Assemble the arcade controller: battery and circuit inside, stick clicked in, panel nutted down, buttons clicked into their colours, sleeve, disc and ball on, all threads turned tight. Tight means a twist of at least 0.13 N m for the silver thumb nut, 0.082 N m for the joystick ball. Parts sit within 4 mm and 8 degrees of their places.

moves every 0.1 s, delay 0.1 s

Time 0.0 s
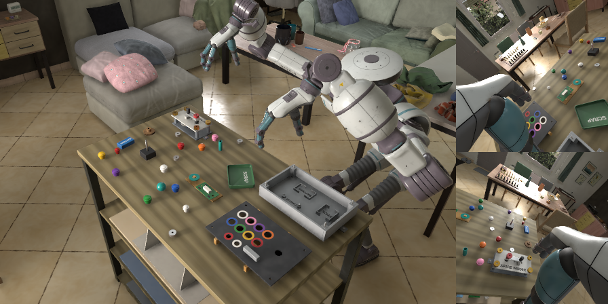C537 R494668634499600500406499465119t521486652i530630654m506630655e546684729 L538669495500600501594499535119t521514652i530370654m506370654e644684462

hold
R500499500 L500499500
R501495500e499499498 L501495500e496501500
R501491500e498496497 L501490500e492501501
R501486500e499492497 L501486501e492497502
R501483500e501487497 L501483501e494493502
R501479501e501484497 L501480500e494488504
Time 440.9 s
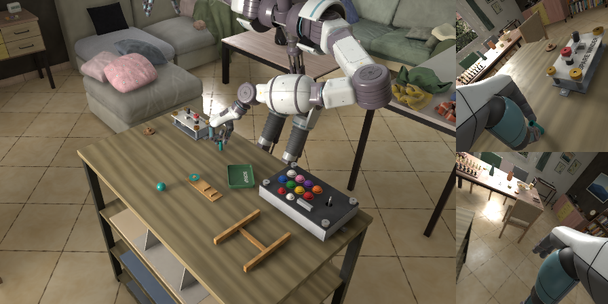C537 R424636715500600500403500477119t521486652i530630654m506630655e467630825 L492728575500600500599500514001t522458653i524428655m509446588e616640526

L518475482m500500496e531486505
L529476471500499500500e547486509
L536479464m500500496e555488513
L540484461501499500500e558492517
L540487461501499500500m500500496e556497520
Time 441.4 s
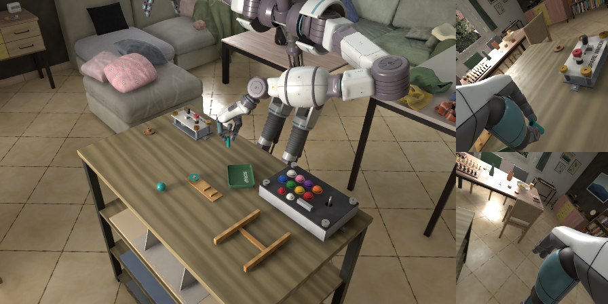C537 R424636715500600500403500477119t521486652i530630654m506630655e467630825 L503717563499600500599501515001t522458653i525428655m509446582e639634530

L539488460500498500500e553499522
L539490460500498499500e548500522
L540490459500498499500m500499499e545500523
L540491460
L539489459500499500500
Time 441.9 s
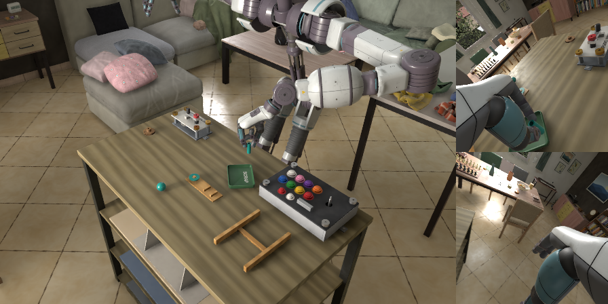C537 R424636715500600500403500477119t521486652i530630654m506630655e467630825 L523712542500600500598500517001t522458653i525428655m509445579e664634542

L539491460500498500500
L540491459
L540491460500498499500
L540491460
L539491459500498499500
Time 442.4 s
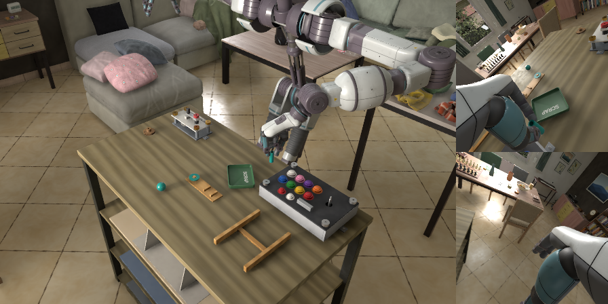C537 R424636715500600500403500477119t521486652i530630654m506630655e467630825 L542707522499600500598501520001t522458653i525428655m509445579e679636553

L539491459e518504516
L539491459e515505514
L540492459500499500500e514506512
L540491459500498500500e511504511
L540493459e508503508
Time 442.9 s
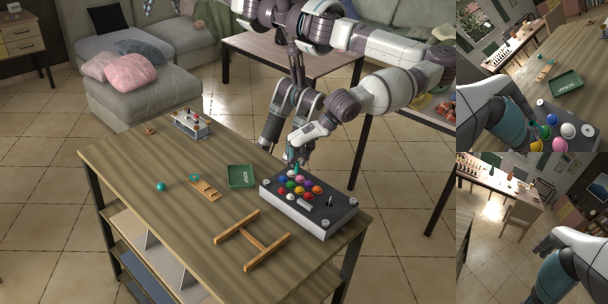C537 R424636715500600500403500477119t521486652i530630654m506630655e467630825 L562702501499600500598501522001t522458653i525428655m509445579e687638560

L540496460500498499500e505502506
L538499461e503502503
L535503463
L528508470
L517515482499499499500
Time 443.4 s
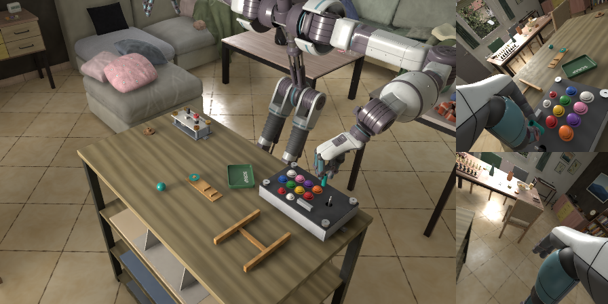C537 R424636715500600500403500477119t521486652i530630654m506630655e467630825 L581701481499600501597501524001t522458653i525428655m509445579e688639561

L507515492t502491498
hold
hold
L500500501500500500500
L500500500
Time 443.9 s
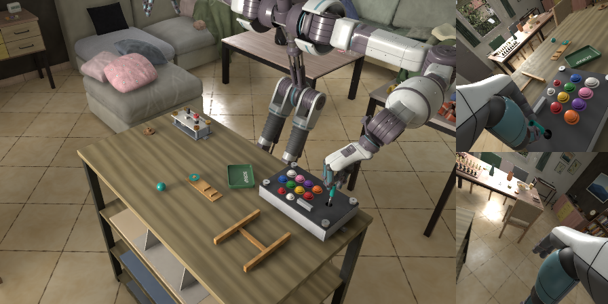C537 R424636715500600500403500477119t521486652i530630654m506630655e467630825 L584706478500600500597500525001t522458653i525429655m509445579e688639561

L500500500
hold
hold
L499501499499500500500
L498501498
L498501498
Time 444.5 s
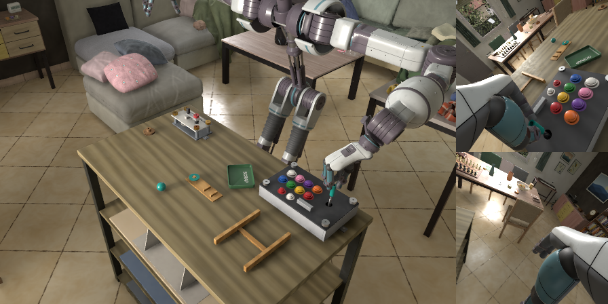C537 R424636715500600500403500477119t521486652i530630654m506630655e467630825 L583706478500600500597500525001t522458653i525429655m509445579e688638561

L499501499
hold
hold
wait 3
L500501500
L500503500
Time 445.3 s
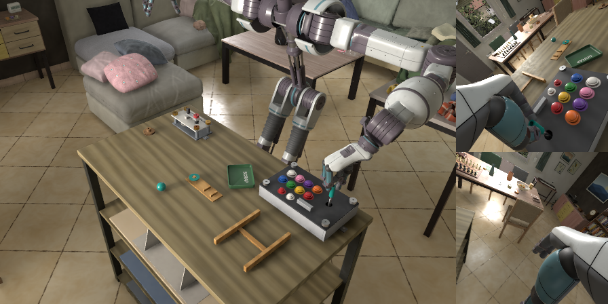C537 R424636715500600500403500477119t521486652i530630654m506630655e467630825 L583706477500600499597500525001t522458653i525429655m509445579e687638560

L500505500
L500506500
L500506500
L500507500
L500507500
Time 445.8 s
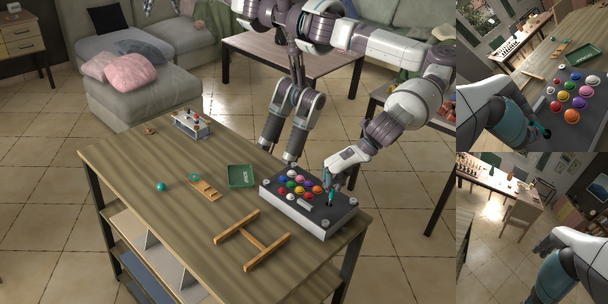C537 R424636715500600500403500477119t521486652i530630654m506630655e467630825 L583709477500600499597500525001t522458653i525429655m509445579e687638560

L500507500
L500506500
L500506500
L500506500
L500506500
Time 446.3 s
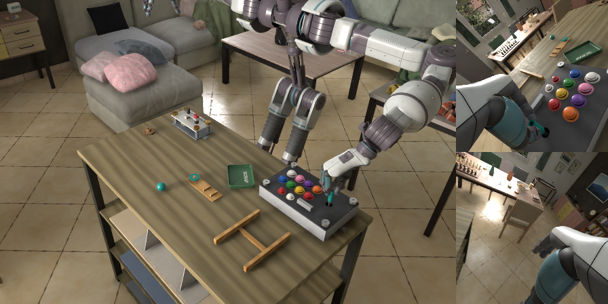C537 R424636715500600500403500477119t521486652i530630654m506630655e467630825 L583712477500600499597500525001t522458653i525429655m509445579e687638560

L500506500
L500506500
L499506500
L499506500
L500506500
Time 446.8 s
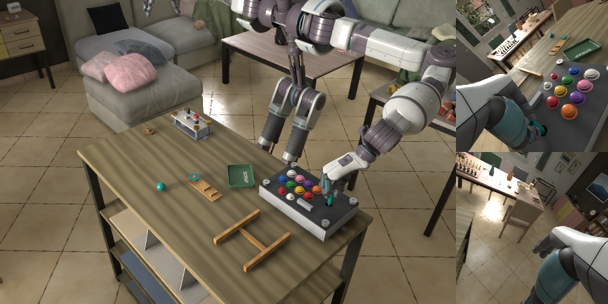C537 R424636715500600500403500477119t521486652i530630654m506630655e467630825 L583715477500600499597500525001t522458653i525429655m509445579e686638559

L500506500
L500507500
L500507500
L500507500t503490497i501509497
L500506500
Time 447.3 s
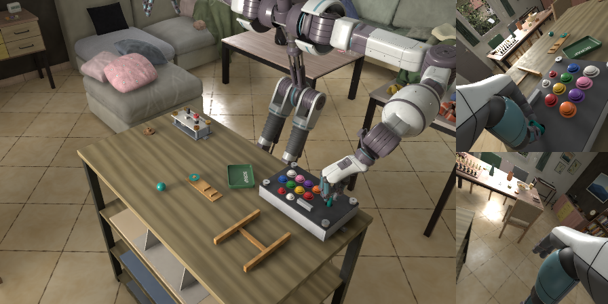C537 R424636715500600500403500477119t521486652i530630654m506630655e467630825 L583718477500600499597500525001t522458653i525429655m509445579e686638559

L500506500
L500505500
L500504500
hold
hold
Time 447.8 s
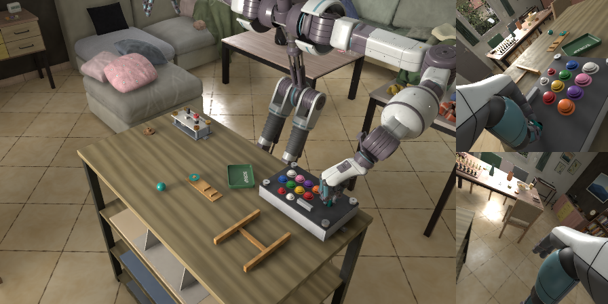C537 R424636715500600500403500477119t521486652i530630654m506630655e467630825 L583721477500600499597500525001t523458653i525428655m509445579e685638558

Lt500495499i500505499
L500500500t500499500i500501500
Lt500501500i500499500
hold
Lt500501500i500499500
Lt500501500
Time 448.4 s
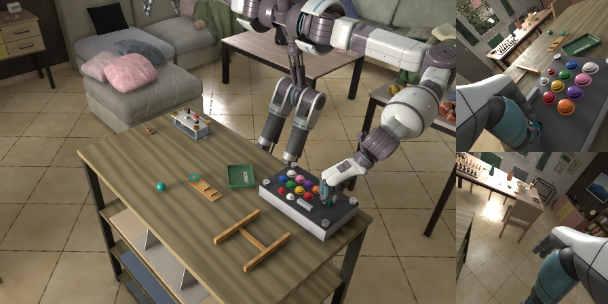C537 R424636715500600500403500477119t521486652i530630654m506630655e467630825 L583721477500600499597500525004t523460653i524426655m509445579e685638558

Lt501505500i500495500
Lt499506500i499492499m500501506
Lt499504500i499494500m500501505
Lt498501500m500501511
L499499500t499499500
L499497500i500501500
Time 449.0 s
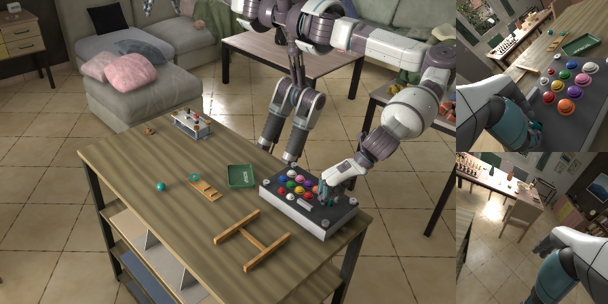C537 R424636715500600500403500477119t521486652i530630654m506630655e467630825 L583721477500600499597500525012t522465653i523419655m509446589e685638558

L500496500m500500503
Lm500500502
hold
hold
L500490500t499503500i499497500e503503502
L498480501t500506500i499494500e504503503
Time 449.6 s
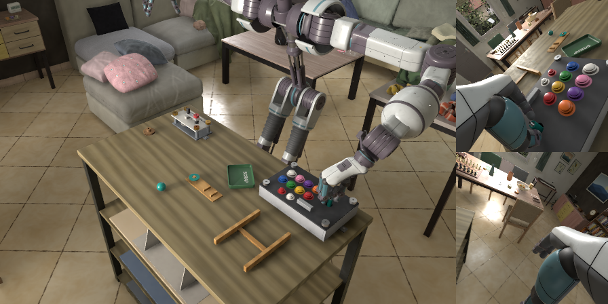C537 R424636715500600500403500477119t521486652i530630654m506630655e467630825 L583720477500600499597500525011t522464653i523420655m509446592e686638559

L489471505500499500500t500509500i499491500e502502502
L477470510500498500500t500511500i499489500
L463478515500497500500t500509500
L451486518500496500500
L445494521500495500500
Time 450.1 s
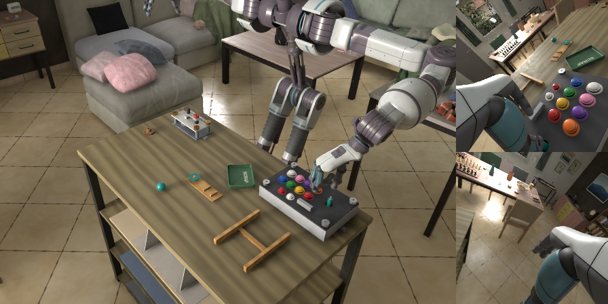C537 R424636715500600500403500477119t521486652i530630654m506630655e467630825 L573707482500600499596501528030t521477653i522407655m509446592e684637557

L445498521500495500500
L446500521500495500500
L447501522500495500500
L447501522500494501500
L446502521500494501500
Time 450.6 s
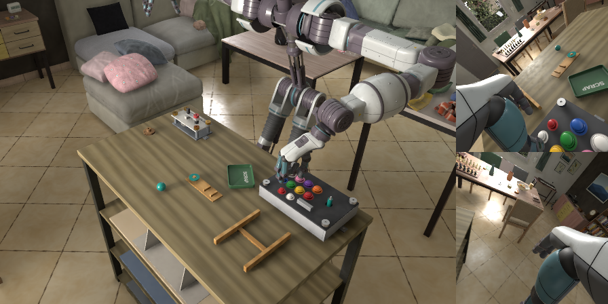C537 R424636715500600500403500477119t521486652i530630654m506630655e467630825 L546707493501600499593500536032t521478653i522406655m509446592e671635546

L445502521500494501500e465492476
L445502521500494500500
L446500521500494500500
L447503522500494500500
L446502521500494501500
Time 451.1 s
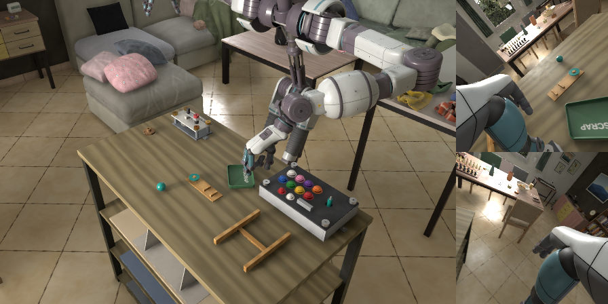C537 R424636715500600500403500477119t521486652i530630654m506630655e467630825 L519708504500600500589500546032t521478653i522406655m509446592e651631535

L446502521500494501500e452494481
L446503521500494501500e448494482
L446504521499494500500e446495484
L447509521500494500500e444500486
L447508520499495501500e444501489
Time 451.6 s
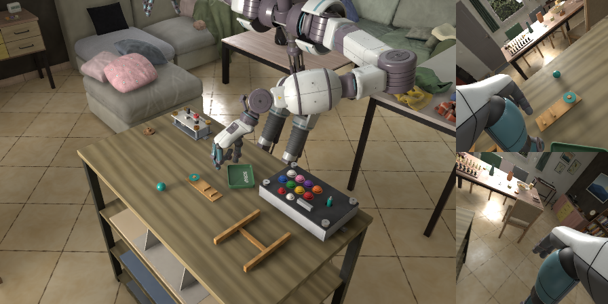C537 R424636715500600500403500477119t521486652i530630654m506630655e467630825 L492710515500600500583500555032t521478653i522406655m509446592e624629527

L450518520500495500500e444505492
L453524518500495500500e444509495
L460530515500496501500e454513497
L472538511499497500500e463518499
L485536506499497500500e477518500
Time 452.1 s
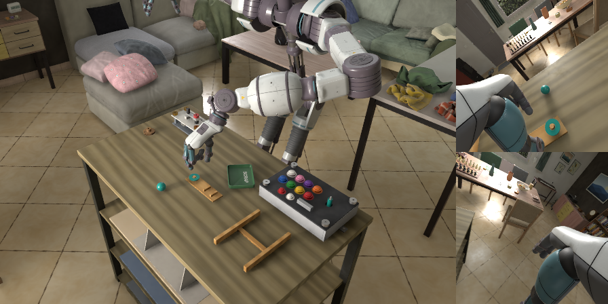C537 R424637715500600500403500477119t521486652i530630654m506630655e467630825 L469721525500600500579500562032t521478653i522406655m509446592e599635525

L494524501e489511501
L501516500
hold
L500500500
hold
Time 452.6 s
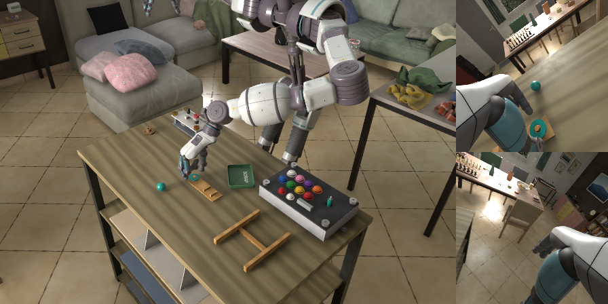C537 R424636715500600500403500477119t521486652i530630654m506630655e467630825 L466730525500600500577500563032t521478653i522406655m509446592e596638525

hold
hold
L501500500
L501502500501500500500
L501505500
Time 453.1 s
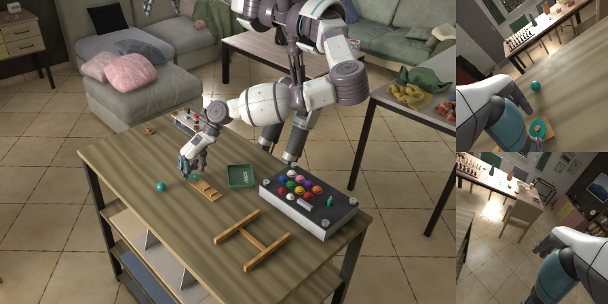C537 R424636715500600500403500477119t521486652i530630654m506630655e467630825 L466730526500600500577500563032t521478653i522406655m509446592e596638525

L501506500
L500506500
L500506500
L500506500
L500506500
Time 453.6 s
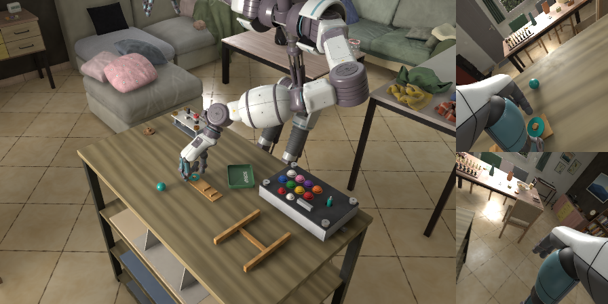C537 R424636715500600500403500477119t521486652i530630654m506630655e467630825 L466733526500600500577500563032t521478653i522406655m509446592e596639525

L500506500
L500505500
hold
hold
hold
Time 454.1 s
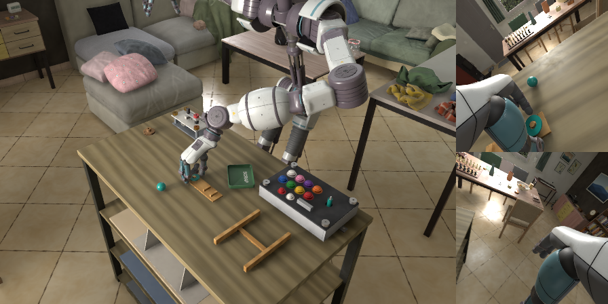C537 R424636715500600500403500477119t521486652i530630654m506630655e467630825 L466735526500600500577500563032t521478653i522406655m509446592e595640525

Lt500495500i500505500
Lt500493500i501507500
Li501507500
Lt500495500i501507500
Lt500496500i501507500
Lt500496499i500506498
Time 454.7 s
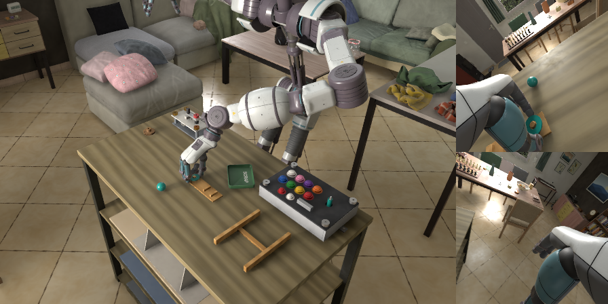C537 R424636715500600500403500477119t521486652i530630654m506630655e467630825 L466735526500600500577500563022t522472654i523414656m509446592e595640525

Lt501490498i501511497m500500497
Lt501484497i502515496m500501496
Li502514497
L500495500t501484497i502515497m500500496
L500485500500501500500m500500496
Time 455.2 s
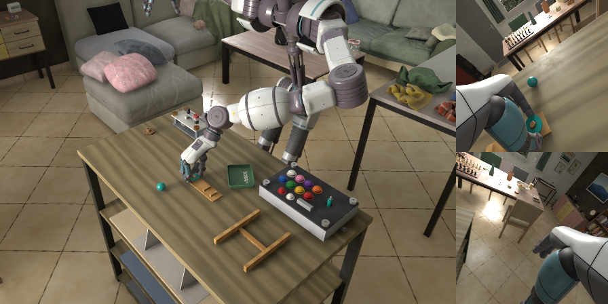C537 R424636715500600500403500477119t521486652i530630654m506630655e467630825 L466734526500600500577500563019t522470653i523416655m509447588e596640525

L502471500m500500496e507485499
L506460499500500500500m500500496e512479499
L516455495e523478499
L529458489500499500500m500500496e536482501
L541467484e547487503
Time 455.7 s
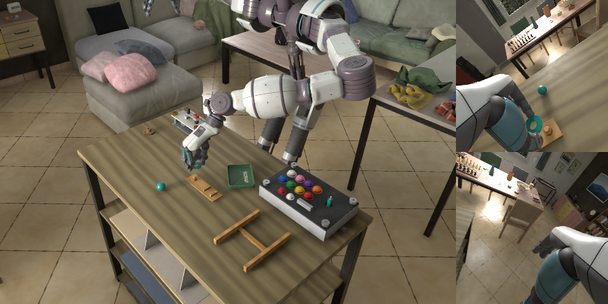C537 R423637715500600500403500477119t521486652i530630654m506630655e467630825 L472716524500600500577500563019t522470653i523416655m509446582e605632525

L548475481500499500500e552491505
L552486480t500485496m500498498e554496507
L554492479501499499500e555500510
L553491478e554500513
L554496479500498500500e551502515
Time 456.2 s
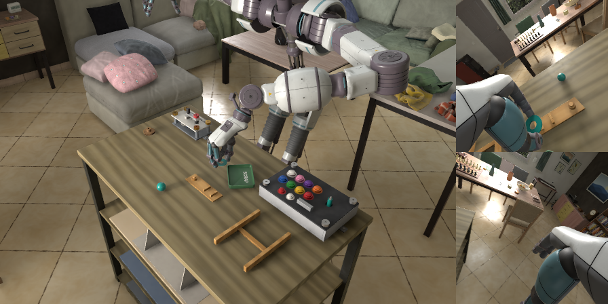C537 R424636715500600499403500477119t521486652i530630654m506630655e467630825 L497708513499600500576501564019t522470653i523416655m509445579e632630529

L554500479e551504517
L554499478
L554498478500499499500
L554500479501498499500
L554499479
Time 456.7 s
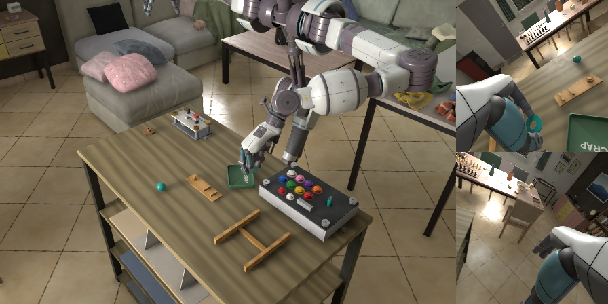C537 R424636715500600500403500477119t521486652i530630654m506630655e467630825 L522707503500600499575501566019t522470653i523416655m509445579e653632536

L554499479
L554499479500499500500
L553499478
L554500478500498500500
L554501478
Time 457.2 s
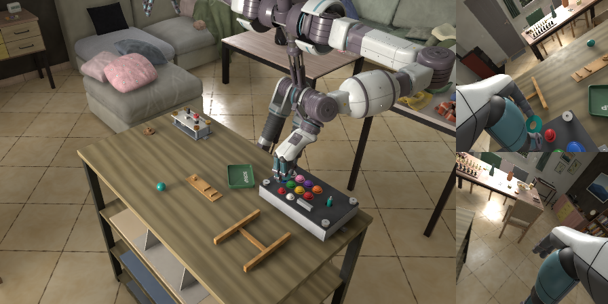C537 R424636715500600500403500477119t521486652i530630654m506630655e467630825 L551707490499600500574501568019t522470653i523416655m509445579e677635551

L554502479e528506525
L554504479500499499500e526508524
L551507479e523509522
L547510480
L537515485500499500500
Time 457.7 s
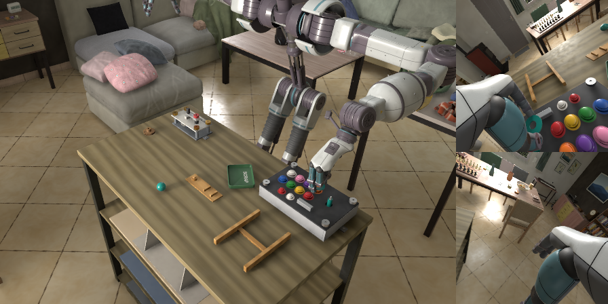C537 R424636715500600499403500477119t521486652i530630654m506630655e467630825 L577709479499600500573501569019t522470653i523416655m509445579e689639562

L522520492
L508515496
L502508499
hold
hold
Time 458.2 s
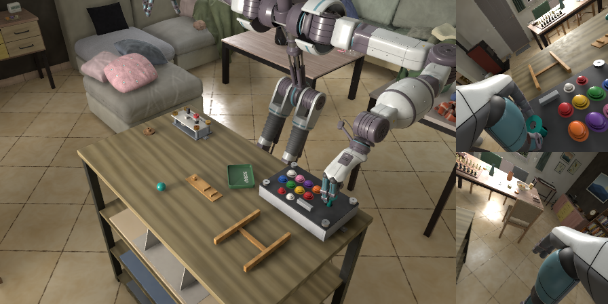C537 R424636715500600500403500477119t521486652i530630654m506630655e467630825 L583715477500600500572500569019t522470653i523416655m509445579e691639564

L500500500
hold
L500502500
L500503501
L500506502
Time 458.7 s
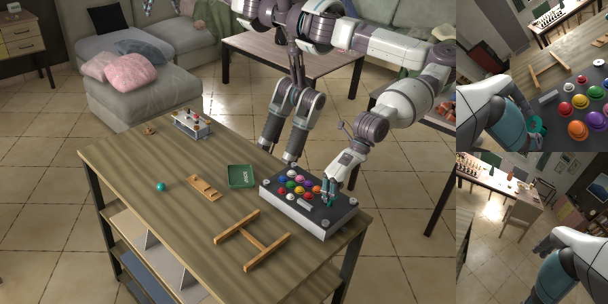C537 R424636715500600500403500477119t521486652i530630654m506630655e467630825 L583716477500600500572500569019t522470653i523416655m509445579e691639564

L500507501
L500506500
hold
hold
hold
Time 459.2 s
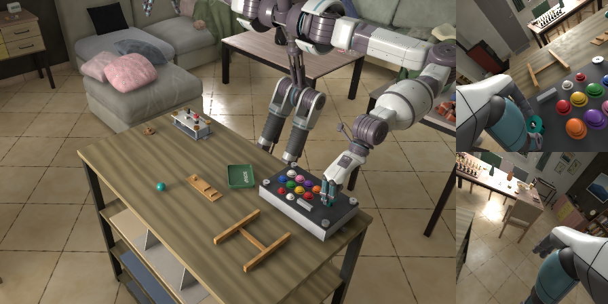C537 R424636715500600500403500477119t521486652i530630654m506630655e467630825 L583718477500600500572500569019t522470653i523416655m509445579e691638564

hold
L500500501
L500501501
L500504500
L500506500
L500507500
L500506500
L500506500
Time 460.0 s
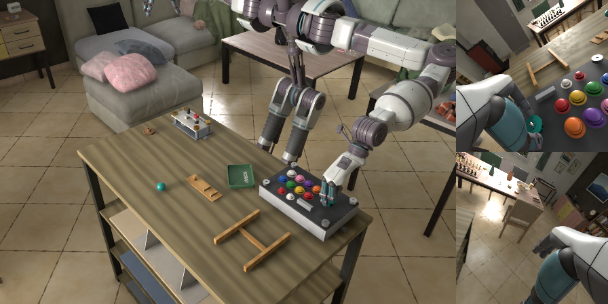C537 R424636715500600500403500477119t521486652i530630654m506630655e467630825 L583720478500600500572500569019t522470653i523416655m509445579e690638563

L500506500
L500506500
L500505500
hold
L500500500
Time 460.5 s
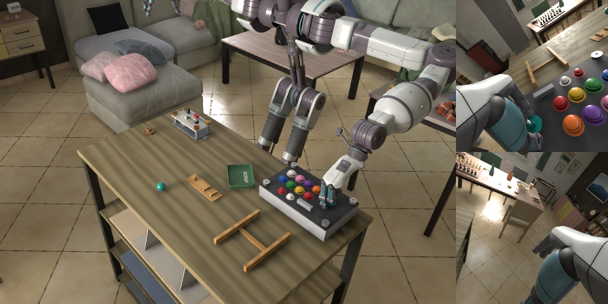C537 R424636715500600500403500477119t521486652i530630654m506630655e467630825 L583722477499600500572501569019t522470653i523416655m509445579e690638563

hold
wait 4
Lt500487497i502514496
Lt500494499i501507499
Lt500501500i500499500
hold
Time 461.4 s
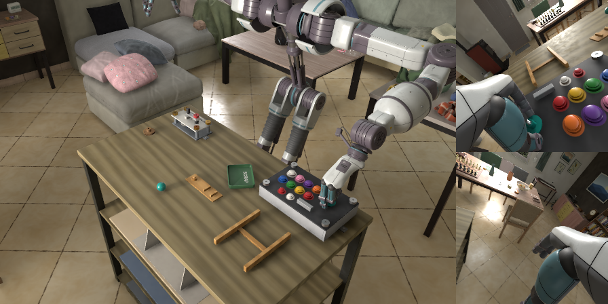C537 R424636715500600500403500477119t521486652i530630654m506630655e467630825 L583722477500600500572500569020t522471653i523416655m509445579e690638563

Li500499500
Lt500501500
Li500498500
Lt500505500i499494500m500500502
Lt500506500i499492499m500501507
Lt500504500i499493499m500500507
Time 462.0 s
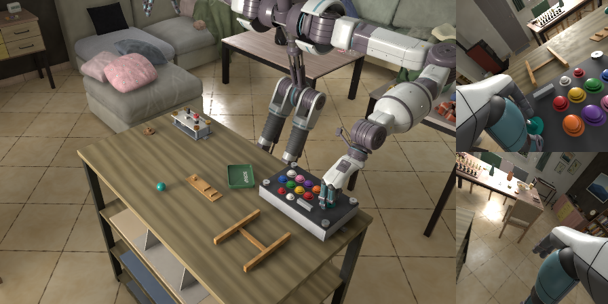C537 R424636715500600500403500477119t521486652i530630654m506630655e467630825 L583722477500600500572500569029t521476653i522409655m509445581e690638563

Lt500501500i500498499m500500507
L500498500t500498500i500501500m499500507
L501496500m499501506
L501496500
L500498500i500501500m500500502
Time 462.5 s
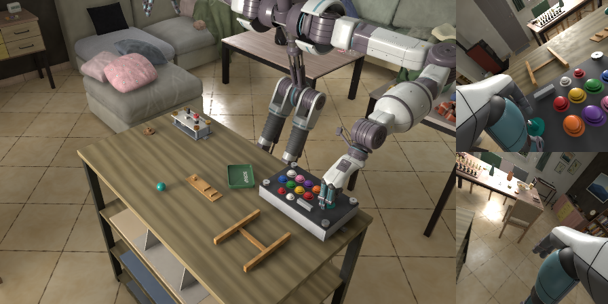C537 R424636715500600500403500477119t521486652i530630654m506630655e467630825 L583721477500600500572500569029t522476653i522407654m508446592e690638563

hold
hold
hold
L500489500t500498500i500502500
L499478501t500497500i500503500
L489468503t501487498i502513498m500500498
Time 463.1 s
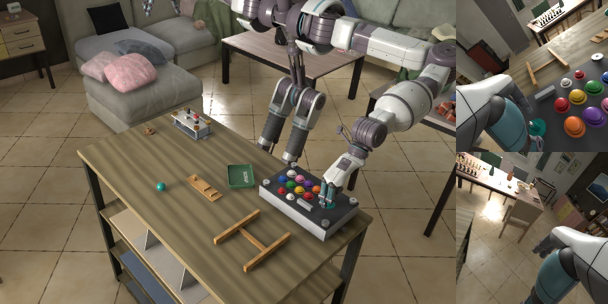C537 R424636715500600500403500477119t521486652i530630654m506630655e467630825 L583717477499600500572501569027t522475653i522409654m508446592e691638564

L477468506t500499500i500501500m500500501
L459476509m500500501
L447489511t499506501
L440498512
L440502513
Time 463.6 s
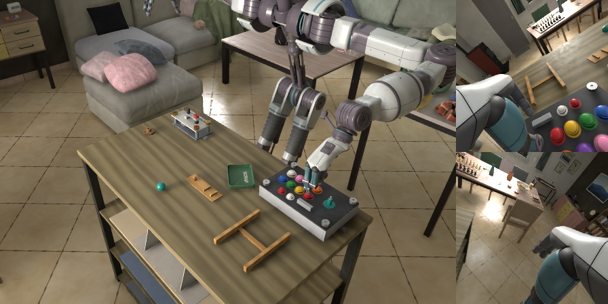C537 R424636715500600500403500477119t521486652i530630654m506630655e467630825 L563708482500600500572500569025t521473653i522410654m508446593e682636555

L440503513
L441504514
L441504514
L441505513e457494472
L441505513e453493473
